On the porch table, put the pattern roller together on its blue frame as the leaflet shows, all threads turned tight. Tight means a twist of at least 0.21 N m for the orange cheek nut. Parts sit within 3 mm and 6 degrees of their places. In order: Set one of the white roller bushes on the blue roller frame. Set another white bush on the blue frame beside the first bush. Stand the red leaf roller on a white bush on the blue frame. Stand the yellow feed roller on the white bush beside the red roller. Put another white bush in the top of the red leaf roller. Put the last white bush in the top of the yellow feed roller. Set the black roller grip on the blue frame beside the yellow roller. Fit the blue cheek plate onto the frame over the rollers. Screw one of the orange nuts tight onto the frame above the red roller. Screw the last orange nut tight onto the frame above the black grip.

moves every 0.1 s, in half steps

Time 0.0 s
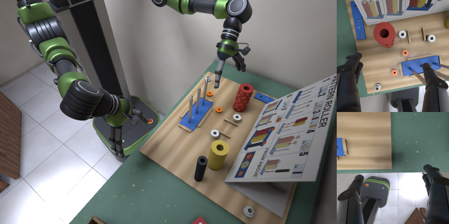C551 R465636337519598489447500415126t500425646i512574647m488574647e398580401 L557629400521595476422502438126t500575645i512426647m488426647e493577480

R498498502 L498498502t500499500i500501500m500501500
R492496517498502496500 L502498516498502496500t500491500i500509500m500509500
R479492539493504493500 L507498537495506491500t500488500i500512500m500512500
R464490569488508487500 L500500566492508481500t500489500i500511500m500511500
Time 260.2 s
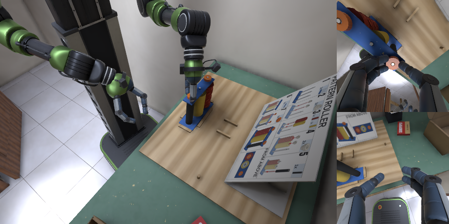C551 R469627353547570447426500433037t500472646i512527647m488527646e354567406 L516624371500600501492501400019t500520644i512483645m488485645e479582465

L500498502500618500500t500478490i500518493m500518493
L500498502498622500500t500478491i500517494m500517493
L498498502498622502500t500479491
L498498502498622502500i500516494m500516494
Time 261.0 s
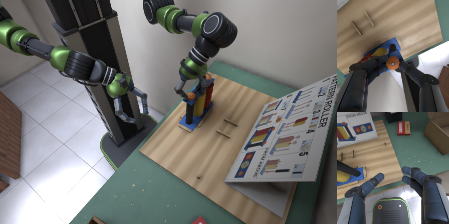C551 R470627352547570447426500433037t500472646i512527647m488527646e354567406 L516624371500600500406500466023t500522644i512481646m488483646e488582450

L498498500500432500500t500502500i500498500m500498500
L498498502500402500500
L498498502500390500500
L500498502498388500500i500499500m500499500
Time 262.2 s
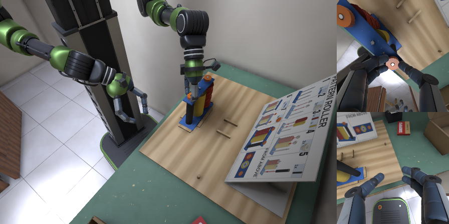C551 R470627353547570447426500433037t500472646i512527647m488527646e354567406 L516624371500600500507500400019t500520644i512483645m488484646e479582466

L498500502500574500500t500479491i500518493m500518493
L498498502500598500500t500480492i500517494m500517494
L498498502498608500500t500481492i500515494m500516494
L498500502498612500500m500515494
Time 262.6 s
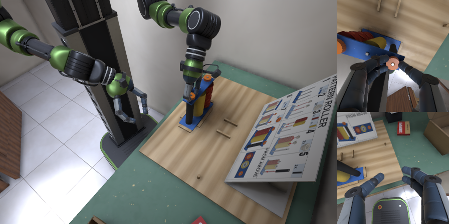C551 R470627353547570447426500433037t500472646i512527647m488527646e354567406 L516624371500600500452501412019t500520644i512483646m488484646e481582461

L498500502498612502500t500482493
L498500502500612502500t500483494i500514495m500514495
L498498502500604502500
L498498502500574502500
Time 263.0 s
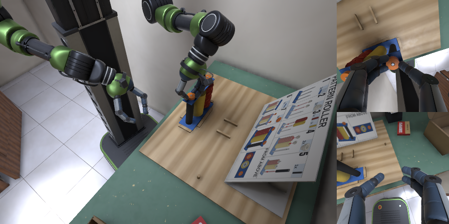C551 R470627353547570447426500433037t500472646i512527647m488527646e354567406 L516624371500600500409500459020t500520644i512483646m488484646e487582452

Lt500483494i500513495
L498498502500514500500t500484494m500513495
hold
hold
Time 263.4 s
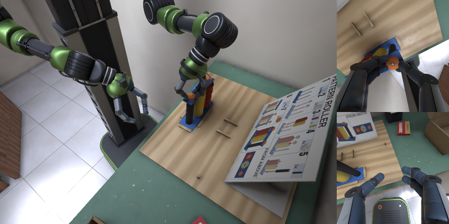C551 R470627353547570447426500433037t500472646i512527647m488527646e354567406 L516624371500600500405500469020t500520644i512483646m488484646e488582450

Lt500485494
Lt500492498i500506498m500507498
Lt500499500i500501500m500501500
L498500502500480500500t500501500i500499500m500499500
L498500502500444500500t500503500i500498500m500498500
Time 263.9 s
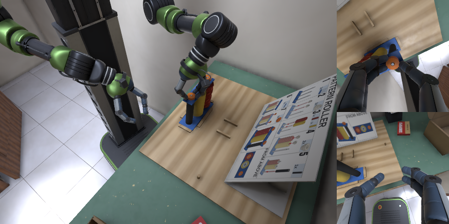C551 R470627352547570447426500433037t500472646i512527647m488527646e354567406 L516624371500600500407500463023t500522644i512481646m488482646e488582450

L498500502500412500500i500498500m500498500
L498498502498394500500
L500498502498388500500i500499500
L500498500498388500500
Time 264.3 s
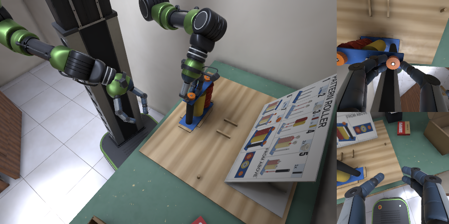C551 R470627353547570447426500433037t500472646i512527647m488527646e354567406 L516624372500600501446501416027t500524644i512480646m488480646e483582458

L500498500498388498500t500499500i500497500m500496500
L500498500498388498500
L502498500498408498500t500500501i500502500m500502500
L500498500498444498500t500491497i500510497m500511497
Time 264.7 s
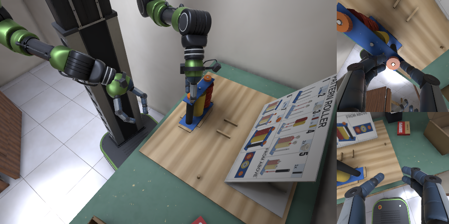C551 R469627353547570447426500433037t500472646i512527647m488527646e354567406 L516624371500600500504500400028t500524645i512479646m488479646e479582465

Lt500480492i500518494m500519494
L500500500500496500500t500473487i500522491m500523491
L500498500500522500500t500475489i500518493m500519492
L500498502500558500500i500518493m500519492
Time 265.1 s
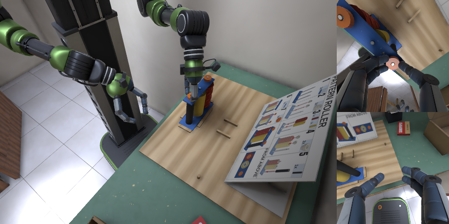C551 R470627353547570447426500433037t500472646i512527647m488527646e354567406 L516624371500600501502501400019t500520643i512483645m488484645e479582466

L498498502500588500500t500477490m500519493
L498498502498604500500m500518493
L498498500498610500500
L498498500498612502500t500478491
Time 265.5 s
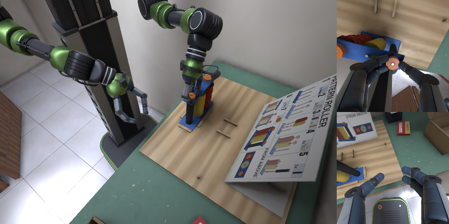C551 R470627353547570447426500433037t500472646i512527647m488527646e354567406 L516624371501600500445501417019t500520643i512483645m488484645e482582460

L498498500498612502500i500517493
L498498502500612502500t500479491m500517493
L498498502500592502500
L498498500500556502500
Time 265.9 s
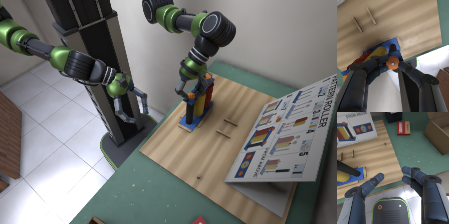C551 R470627353547570447426500433037t500472646i512527647m488527646e354567406 L516624372500600500407500463019t500520643i512483645m488484645e487582451

hold
hold
Lt500480492
hold
Lt500485494i500513495m500513495
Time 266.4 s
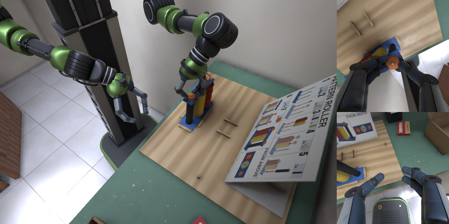C551 R470627353547570447426500433037t500472646i512527647m488527646e354567406 L516624371500600500405500468019t500520643i512483645m488484645e488582449

Lt500495499i500505499m500504499
L498498500500496500500t500501500i500499500m500499500
L498498500500468498500t500502500i500498500m500498500
L498500500500434498500t500502500
L498500502500408500500
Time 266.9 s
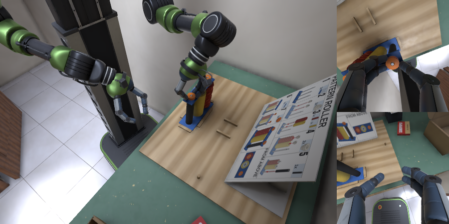C551 R470627353547570447426500433037t500472646i512527647m488527646e354567406 L516624371500600501412501453025t500522644i512480646m488481646e487582452

L500498502498404500500t500499501i500502500m500503500
L500498502498432500500t500487496i500511497m500512496
Lt500477490i500519493m500519492
Lt500475488i500520492m500521491
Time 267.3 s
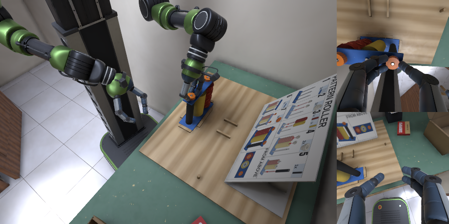C551 R469627353547570447426500433037t500472646i512527647m488527646e354567406 L516624371500600500440500420020t500520643i512482645m488483645e483582458

L500498500500504500500t500477490i500519493m500519492
L498498502500534500500t500476489i500521492m500521492
L498498502500566500500m500521491
L498498502498588500500
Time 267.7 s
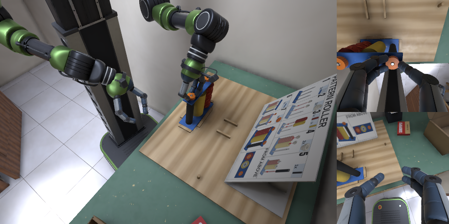C551 R470627353547570447426500433037t500472646i512527647m488527646e354567406 L516624371500600500428500431019t500519643i512482646m488484645e484582456

L498498502498592500500i500521491
L498498502500568500500
hold
L498498500500514502500
